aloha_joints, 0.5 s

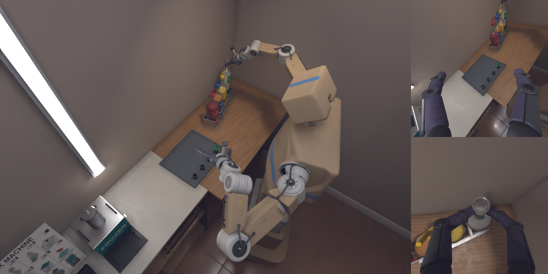R joints 107 65 -125 59 -36 -2 -155, 544 -692 323, 62 -31 -72, -45 -89 0, 20, tips 0 -17 145, 0 19 146. L joints 71 61 -30 141 -71 4 -168, 369 159 487, 48 -69 -53, -87 -43 -23, 126, tips 0 75 146, 0 -74 147. Torso joints 682. Base. Camera 196 754 1397, 20 -57 -80, -94 -34 0
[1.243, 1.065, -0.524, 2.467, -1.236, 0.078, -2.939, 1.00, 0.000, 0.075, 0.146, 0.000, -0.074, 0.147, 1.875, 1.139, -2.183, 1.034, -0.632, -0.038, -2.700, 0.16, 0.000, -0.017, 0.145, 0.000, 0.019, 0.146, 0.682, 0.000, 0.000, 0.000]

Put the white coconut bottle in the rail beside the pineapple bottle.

[1.242, 1.066, -0.524, 2.468, -1.235, 0.078, -2.939, 1.00, 0.000, 0.075, 0.146, 0.000, -0.074, 0.147, 1.774, 1.135, -2.179, 1.019, -0.532, -0.032, -2.687, 0.04, 0.000, 0.012, 0.129, 0.000, -0.024, 0.120, 0.682, 0.000, 0.000, 0.000]
